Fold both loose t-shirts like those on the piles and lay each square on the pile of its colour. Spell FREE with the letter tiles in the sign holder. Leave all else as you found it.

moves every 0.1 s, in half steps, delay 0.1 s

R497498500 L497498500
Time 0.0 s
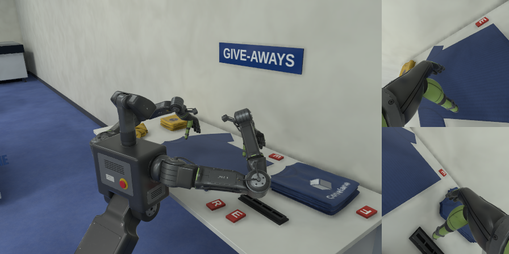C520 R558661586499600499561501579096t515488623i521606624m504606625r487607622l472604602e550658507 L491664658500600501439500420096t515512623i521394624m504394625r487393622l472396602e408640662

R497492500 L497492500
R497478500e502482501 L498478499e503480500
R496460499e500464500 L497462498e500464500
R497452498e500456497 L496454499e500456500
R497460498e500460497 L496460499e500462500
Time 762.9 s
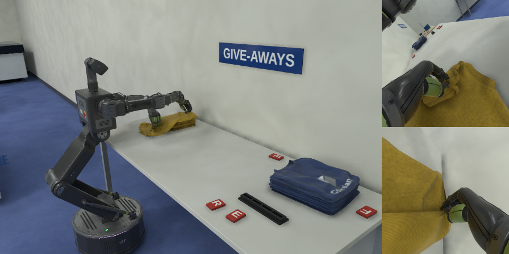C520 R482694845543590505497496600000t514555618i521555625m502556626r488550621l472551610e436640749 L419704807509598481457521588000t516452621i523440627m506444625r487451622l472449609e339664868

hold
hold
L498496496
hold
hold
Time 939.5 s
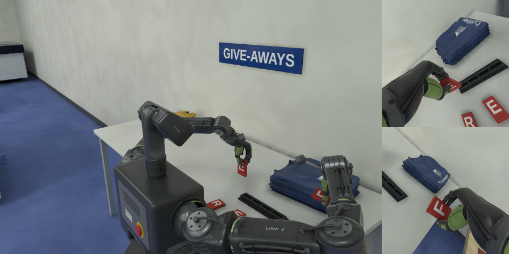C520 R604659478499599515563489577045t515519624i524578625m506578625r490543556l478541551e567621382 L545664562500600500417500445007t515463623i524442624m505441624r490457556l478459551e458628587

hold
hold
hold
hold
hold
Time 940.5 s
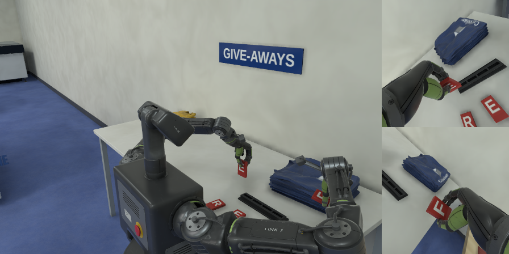C520 R604659478498599515563490577045t515519624i524578625m506578625r490543556l478541551e565621380 L546665563500600500416500445007t515463623i524442624m505441624r490457556l478459551e458628585

L508504489
L520512480501498498500
L530518473
L535520469503498500500
L538524466
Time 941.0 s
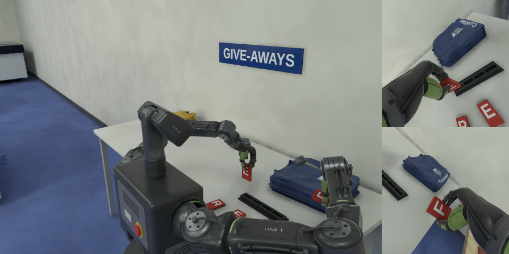C520 R604659478498599515563490577045t515519624i524578625m506578625r490543556l478541551e565621380 L551668558500600501417500444007t515463623i523442624m505441624r490457556l478459551e463628584

L540526462501498498500
L543526462502498497500
L543526462502498497500e553506472
L541530461501498498500e553506469
L541530461501498498500
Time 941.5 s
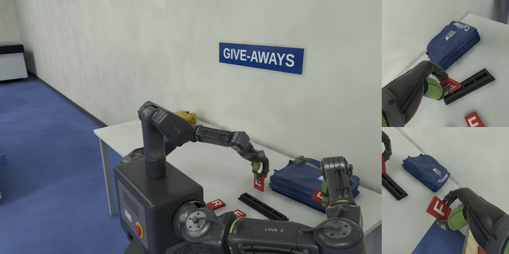C520 R604659478498599515563490577045t515519624i524578625m506578625r490543556l478541551e565621380 L563675548501600503418502443007t515463623i523442624m505441624r490457556l478459551e477631577

L538532461501498498500
L537532463501498498500
L537538460
L537540460
L530542465
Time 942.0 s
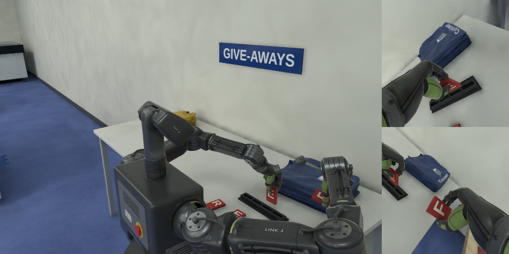C520 R604659478498599515563490577045t515519624i524578625m506578625r490543556l478541551e565621380 L575686537501600504419503442007t515463623i523442624m505441624r490457556l478459551e491635568

L521538475
L509534487e512516487
L500524497e506506495
L497512500e502506497
hold
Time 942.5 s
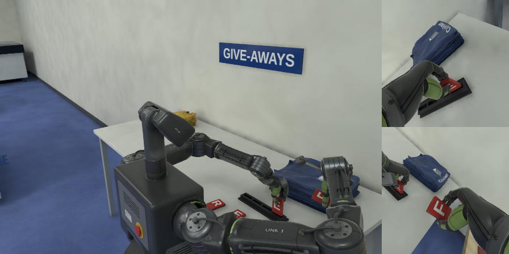C520 R604659478498599515563490577045t515519624i524578625m506578625r490543556l478541551e565621380 L579695533501600504419503442007t515463623i523442624m505441624r490457556l478459551e496640563

hold
hold
hold
L497498498
hold
L497498498
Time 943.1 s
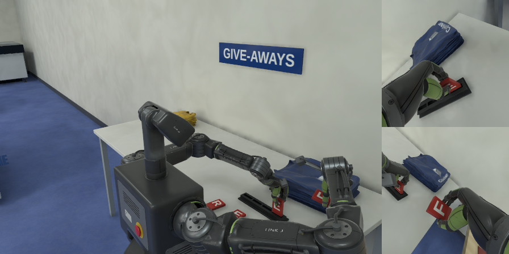C520 R604659478498599515563490577045t515519624i524578625m506578625r490543556l478541551e565621380 L579695533501600504419503442007t515463623i523442624m505441624r490457556l478459551e496641563

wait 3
L497498498
hold
L497500498
L497504500
L497506500
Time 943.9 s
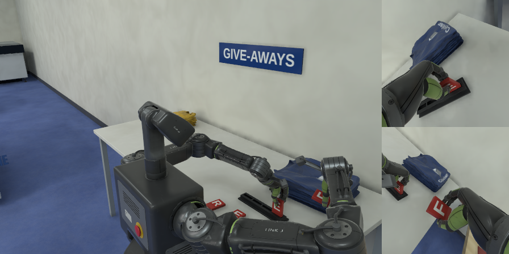C520 R604659478498599515563490577045t515519624i524578625m506578625r490543556l478541551e565621380 L579695532502600504419504442007t515463623i523442624m505441624r490457556l478459551e497641562

L496506502
L496506502
L496508502
hold
hold
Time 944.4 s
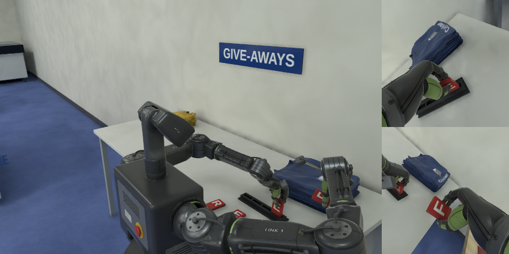C520 R604659478498599515563489577045t515519624i524578625m506578625r490543556l478541551e565621380 L579696532502600504419504442006t515463623i523442624m505442624r490457556l478459551e497641562

hold
L496502502
L497500500
L497498500
L497496500
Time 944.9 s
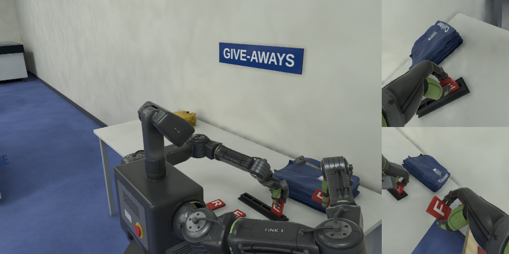C520 R604659478498599515563490577045t515519624i524578625m506578625r490543556l478541551e565621380 L579696532502600504419504442006t515463623i523442624m505442624r490457556l478459551e497641562

L498496499
L498496499497502498500
L498498499495502496500
L498498499
L498498499497502498500
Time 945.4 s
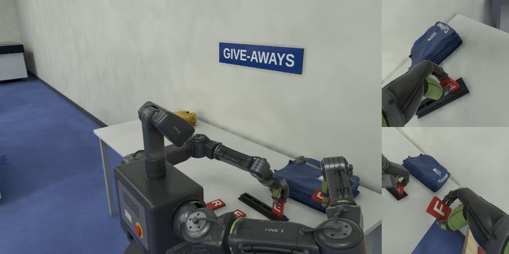C520 R604659478498599515563490577045t515519624i524578625m506578625r490543556l478541551e565621380 L579695531502600502418503442007t515463623i523442624m505442624r490457556l478459551e496641563

L498498499495502496500
L498498499495502496500
L497500500495502496500
L496500502
L496500502497500498500
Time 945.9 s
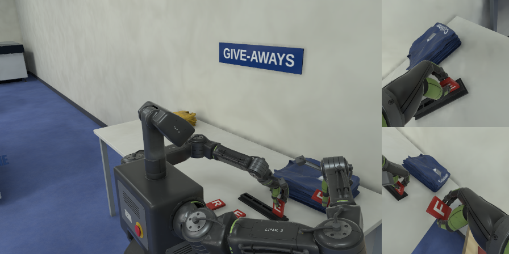C520 R604659478498599515563490577045t515519624i524578625m506578625r490543556l478541551e565621380 L579696531505600499418503444007t514463623i523442624m505442624r490457556l478459551e495642564

L496500502495500496500
L496500502495500496500
hold
L497498500
hold
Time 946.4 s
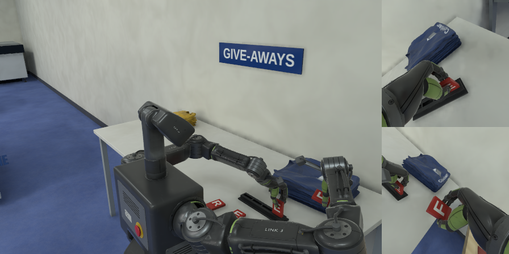C520 R604659478498599515563490577045t515519624i524578625m506578625r490543556l478541551e565621380 L579696532507600496418503443007t514463623i523442624m505442624r490457556l478459551e493643566

hold
L499500502
L498502503500500497500
L496504502
L496504502497500498500
L497504500
L497504500
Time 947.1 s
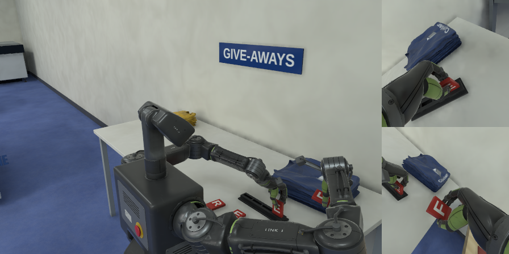C520 R604659478498599515563490577045t515519624i524578625m506578625r490543556l478541551e565621380 L579698532508600495418504443007t515463623i523442624m505442624r490457556l478459551e493644566

L497504500
L497504500498502499500
hold
Lt502478491m501509496
hold
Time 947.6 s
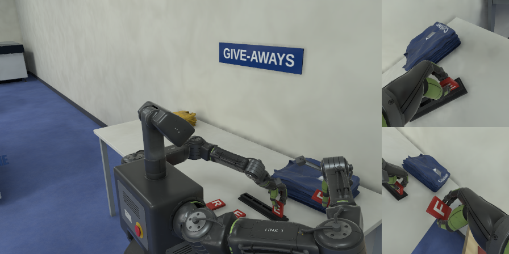C520 R604659478498599515563490577045t515519624i524578625m506578625r490543556l478541551e565621380 L579699532508600495417504444007t515463623i523442624m505442624r490457556l478459551e492645567

hold
L496502502
L496504502
L496506502
hold
L496506502
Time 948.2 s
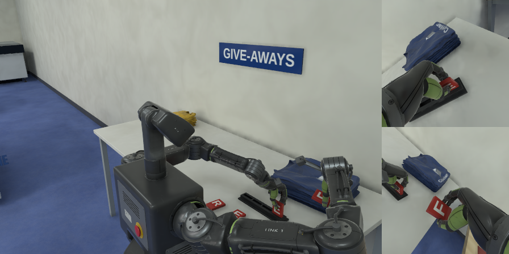C520 R604659478498599515563490577045t515519624i524578625m506578625r490543556l478541551e565621380 L579699532509599494417504444006t515463623i523442624m507442624r490457556l478459551e492646567

hold
hold
L496502502
L496500502
L496496502
L496494502
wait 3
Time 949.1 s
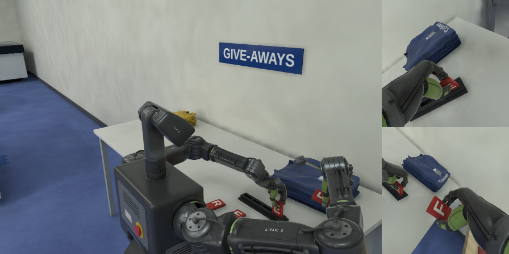C520 R604659478498599515563490577045t515519624i524578625m506578625r490543556l478541551e565621380 L579698532508600494417504444007t515463623i523442624m507442624r490457556l478459551e492645567

hold
L498496499
L498494499
hold
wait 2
L498500499e505494496
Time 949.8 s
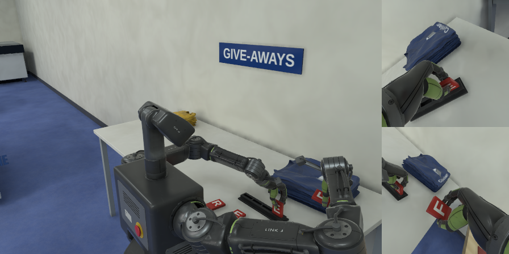C520 R604659478498599515563490577045t515519624i524578625m506578625r490543556l478541551e565621380 L579698532508600494417504444007t515463623i523442624m507442624r490457556l478459551e492645567

L498502499
L497502500
hold
hold
hold
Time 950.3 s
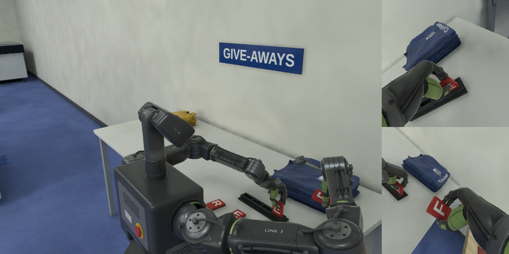C520 R604659478498599515563489577045t515519624i524578625m506578625r490543556l478541551e565621380 L579698532508600495417504444007t515463623i523442624m507442624r490457556l478459551e492644567

Lt501488496i499507498m499504498
Lt499500500i500501500m500501500
Lt500502500i500498500m500498500
Lt500504500i500496500m501496500
Lt500511500i500489500m500489500r500501502l500501502
Lt500512500i500489500m500490500r500503503l500501504
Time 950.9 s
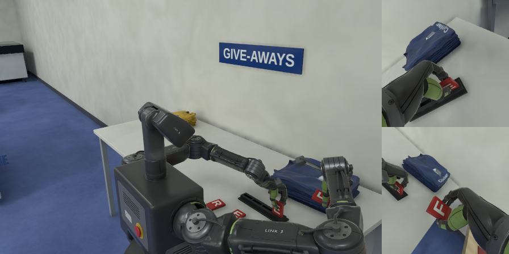C520 R604659478498599515563490577045t515519624i524578625m506578625r490543556l478541551e565621380 L579699532508600494417504444012t515466624i523439625m507439624r490457556l478459551e492644567

Li500493501m499493501r500502506l500501503
Lt500503501r500501504l501502503
Ll501502503
Lr500500502l501501503
Li501500500r500500502
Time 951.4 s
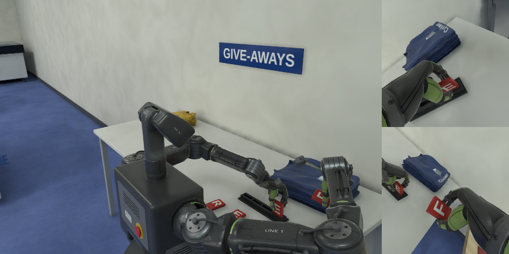C520 R604659478498599515563490577045t515519624i524578625m506578625r490543556l478541551e565621380 L579699532508599494417504444034t514478625i523429626m506429625r490460562l479461556e492644567

Lr500500502
Lr500500502l500500501
Re502490501 L497484500t501501500r500500502
L497462500l500500501
L497444500i500499500m500499500
L497444500
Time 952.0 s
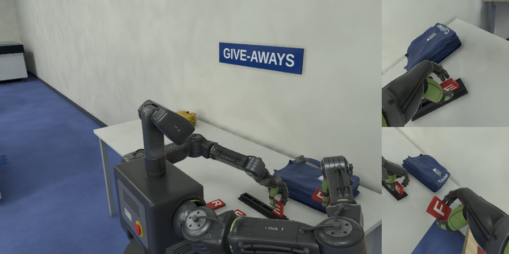C520 R604659478498599515563489577045t515519624i524578625m506578625r490543556l478541551e565620380 L579695532508599494417504444034t515478625i524429626m506429625r490460566l479461559e492642567

L497452500
L497476500
hold
hold
hold
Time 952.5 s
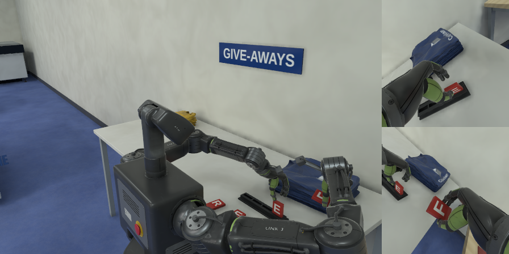C520 R604659478498599515563490577045t515519624i524578625m506578625r490543556l478541551e565620380 L579686532508599494417504444036t515478625i524428626m506428625r490460566l479461559e492638567

R493498510503504500500 L495488511492492501500t500501500
R486500519506508499500 L490480520482484504500i500499500m500499500
R483502527506510499500 L489474529478480503500
R483504530506510499500 L487472531478482503500
R482504534506508499500 L486468532476482505500e481490516
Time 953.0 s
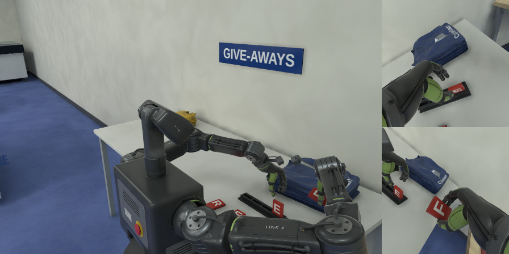C520 R602660482500598518567487573045t515519624i524578625m506578625r490543556l478541551e565620381 L577682536508598483424494435037t515479625i524427626m506427625r490460566l479461559e490638569

R481504536507508500500 L487466535478482506500t500501500e482488514
R480506537507510500500 L486462537479482505500e482490514
R480506537506510499500 L486466537479482505500i500499500m500499500e483494513
R477504538506510499500 L484466538478480503500e483492513
R479506539506510499500 L484468535478482503500t500501500
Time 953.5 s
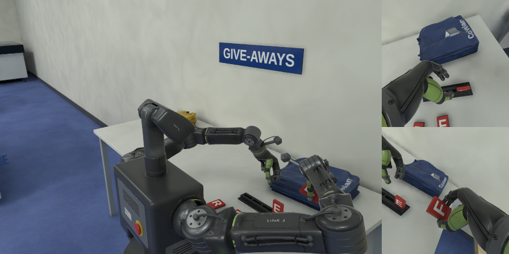C520 R598662492502597524573482566045t515519624i524578625m506578625r490543556l478541551e568618387 L574674545508593464437477426038t515480625i524426626m506426625r490460566l479461559e485635573

R479504539507510500500 L485470534479482505500
R480506537507508500500 L488476533479482505500
R482504534506508499500 L489480532478482503500
R482504531506510499500t501520496m500490498 L487482531476482505500
R482504531506510499500e507492535 L487482531478482506500
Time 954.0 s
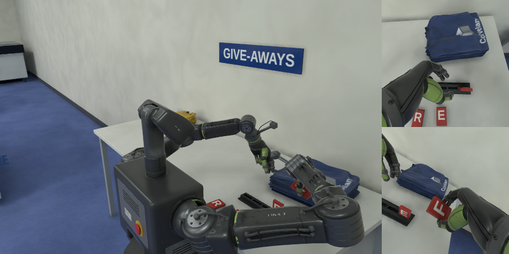C520 R593664503504596529578479558045t515519624i524578625m506578625r490543556l478541551e571617396 L571667553512584447451459423040t515480625i524426626m506426625r490460566l479461559e480635576

R482504531506510499500 L486482532479480505500
R482504531506510499500 L486482532479480505500
R482504531507508500500 L487484531478482503500
R482506531507508500500 L489486529478482503500
R482504531506510499500 L491486526479482505500
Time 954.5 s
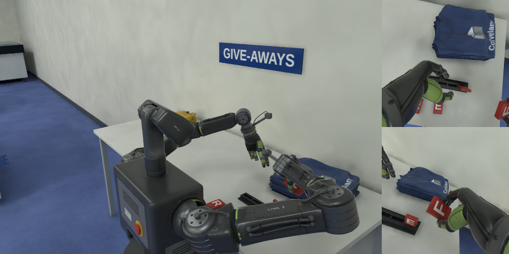C520 R589666511507594534583476550045t515519624i524578625m507578625r490543556l478541551e573617405 L568662561520572434467441426040t515480625i524426626m506426625r490460566l479461559e477635578

R482504531506510499500 L492488521479482505500
R481506533506510499500 L491490518478482503500
R481506536506510499500 L492494514478482503500
R480506537507510500500e500500550 L494496508479484505500
R478506543507512500500 L496498505488490503500
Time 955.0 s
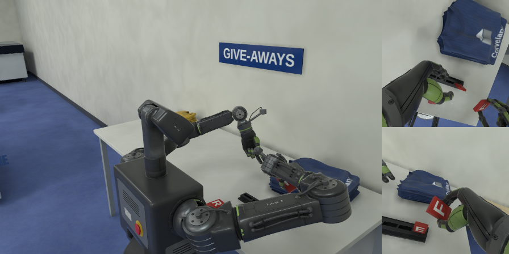C520 R585668521511592538587473540045t515519624i524578625m507578625r490543556l478541551e574618417 L567660566530558424481426435040t515480625i524426626m506426625r490460566l479461559e475637579

R474508548508512499500
R471510556510514500500
R470510557510514500500 L498498496500500500500
R470512557508514499500e485512578
R473510554508514499500e481508573
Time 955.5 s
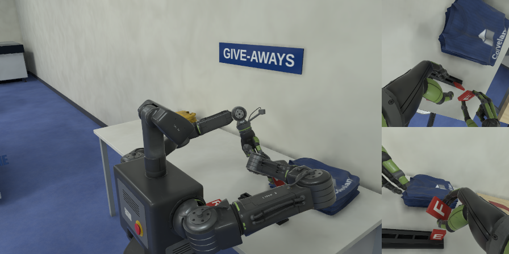C520 R578671536516588544591470527045t515519624i524578625m507578625r490543556l478541551e573621435 L567660566531556423484423438040t515480625i524426626m506426625r490460566l479461559e475637580

R475508544510514500500 L498496499
R482504531510514500500
R489502515
R496498502
hold
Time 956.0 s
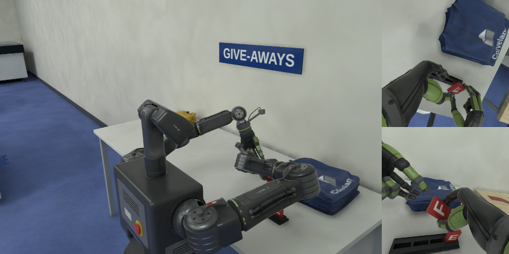C520 R573673546521585548594468515045t515519624i524578625m507578625r490543556l478541551e569624449 L567660566531556423484423438040t515480625i524426626m506426625r490460566l479461559e475637580

hold
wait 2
R501498496 L498498496
R502498494 L499498494
hold
hold
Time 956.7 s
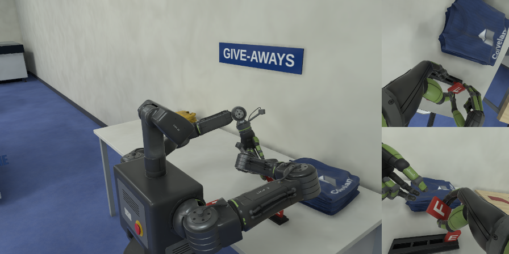C520 R574672545521585548593468516045t515519624i524578625m507578625r490543556l478541551e569624449 L567660566531556423484423438040t515480625i524426626m506426625r490460566l479461559e475637580

hold
L504506488499498502500t500499500i500501500m500501500
L507514478498496503500t500498500i500502500
Rt503521496i498490498m499490498 L510520470499496504500m500502500e510504493
L511520468499496504500t500498500i500502500m500501500e509504494
